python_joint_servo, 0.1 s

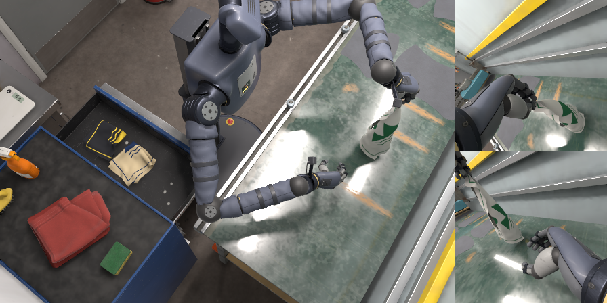R joints 45 48 -58 106 77 -32 47, 533 -57 158, -15 79 -60, 98 20 2, 38, tips 15 20 124, 21 73 126, 4 73 125, -13 74 122, -28 76 110. L joints 105 30 -87 89 60 -105 91, 624 184 361, 7 5 -100, -76 -64 -9, 0, tips 15 -45 122, 21 -58 125, 4 -54 123, -12 -52 122, -27 -54 109. Torso joints 709. Base. Camera 487 -709 1581, -21 32 -92, 86 52 -2
right.servo_j([0.790, 0.843, -1.016, 1.846, 1.352, -0.566, 0.821])
right.gripper.move(0.038)
right.move_thumb(0.015, 0.020, 0.124)
right.move_index(0.021, 0.073, 0.126)
right.move_middle(0.004, 0.073, 0.125)
right.move_ring(-0.013, 0.074, 0.122)
right.move_little(-0.028, 0.076, 0.110)
left.servo_j([1.830, 0.527, -1.522, 1.562, 1.046, -1.826, 1.593])
left.gripper.move(0.000)
left.move_thumb(0.015, -0.045, 0.122)
left.move_index(0.021, -0.058, 0.125)
left.move_middle(0.004, -0.054, 0.123)
left.move_ring(-0.012, -0.052, 0.122)
left.move_little(-0.027, -0.054, 0.109)
torso.move(0.709)
base.move(0.000, 0.000, 0.000)

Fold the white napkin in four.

right.servo_j([0.781, 0.784, -1.023, 1.822, 1.296, -0.553, 0.879])
right.gripper.move(0.037)
right.move_middle(0.004, 0.074, 0.125)
left.servo_j([1.833, 0.556, -1.532, 1.633, 1.061, -1.845, 1.642])
left.move_thumb(0.017, -0.062, 0.114)
left.move_index(0.020, -0.044, 0.120)
left.move_middle(0.004, -0.051, 0.122)
